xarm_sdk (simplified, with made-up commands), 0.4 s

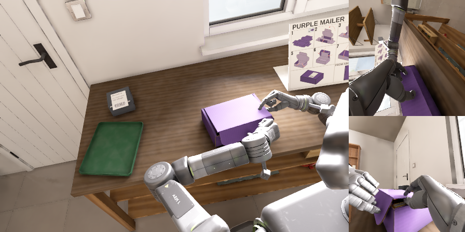R 490 -170 89, 3 92 -38, 63 28 72, 0, tips 10 43 123, 17 58 124, 7 45 63, -10 43 56, -22 42 51. L 415 -106 67, 73 -6 -68, 8 100 0, 34, tips 16 -13 124, 15 -80 125, 6 -43 75, -10 -40 66, -21 -39 60. Base. Camera 37 274 770, 65 -12 -75, -33 -93 -14
right.set_servo_cartesian([489.8, -170.1, 88.8, 118.0, -35.2, 161.2])
right.set_gripper_position(0)
right.move_thumb(9.8, 43.3, 123.5)
right.move_index(17.3, 58.0, 124.4)
right.move_middle(6.7, 44.7, 62.7)
right.move_ring(-10.0, 42.7, 56.0)
right.move_little(-21.6, 41.6, 51.2)
left.set_servo_cartesian([415.3, -106.3, 66.8, 179.7, 47.2, 175.2])
left.set_gripper_position(300)
left.move_thumb(15.9, -12.8, 124.4)
left.move_index(15.2, -80.1, 125.2)
left.move_middle(5.9, -43.2, 74.8)
left.move_ring(-9.7, -40.4, 66.1)
left.move_little(-21.2, -38.9, 59.5)
base.move(0.0, 0.0, 0.0)

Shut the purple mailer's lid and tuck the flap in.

right.set_servo_cartesian([498.2, -170.3, 118.4, 118.4, -46.6, 161.2])
right.set_gripper_position(5)
right.move_thumb(22.6, 78.3, 103.4)
right.move_index(22.6, 25.2, 105.7)
right.move_middle(6.7, 44.8, 62.7)
right.move_ring(-10.2, 42.2, 56.5)
right.move_little(-21.2, 41.6, 51.2)
left.set_servo_cartesian([441.3, -108.9, 106.7, 180.0, 50.8, 175.4])
left.set_gripper_position(277)
left.move_thumb(16.6, -15.6, 124.4)
left.move_index(15.2, -80.4, 125.4)
left.move_middle(5.9, -43.2, 75.1)
left.move_ring(-9.7, -40.3, 66.5)
left.move_little(-20.6, -38.8, 59.2)
base.move(0.1, 0.0, 0.0)
